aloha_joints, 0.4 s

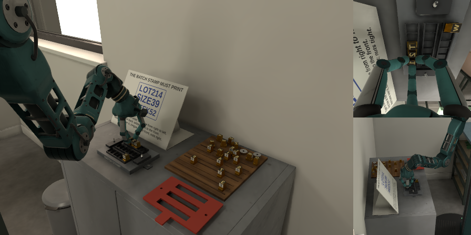R joints -50 18 100 -38 -98 -127, 399 271 946, 1 -4 -100, -96 27 -2, 14, tips 0 -16 153, 15 9 152, -10 6 151. Torso joints 763. Base. Camera 89 -520 1426, 49 76 -43, 84 -54 0
[-0.878, 0.319, 1.737, -0.666, -1.702, -2.218, 0.09, 0.000, -0.016, 0.153, 0.015, 0.009, 0.152, -0.010, 0.006, 0.151, 0.763, 0.000, 0.000, 0.000]

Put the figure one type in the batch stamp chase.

[-0.860, 0.279, 1.795, -0.630, -1.672, -2.199, 0.00, 0.000, -0.013, 0.151, 0.010, 0.007, 0.150, -0.010, 0.006, 0.150, 0.763, 0.000, 0.000, 0.000]
